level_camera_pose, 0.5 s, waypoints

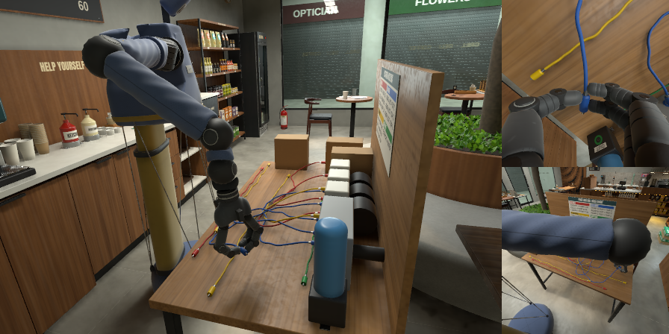R -56 539 771, 14 99 1, 80 -12 58, 7, tips 0 -16 157, 15 12 160, -15 15 160. Base. Camera 637, -2 34 94, 100 5 0
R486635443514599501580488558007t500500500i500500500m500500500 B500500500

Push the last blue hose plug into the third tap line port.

R517639456515597518533478592000t500510495i500491495m500490495
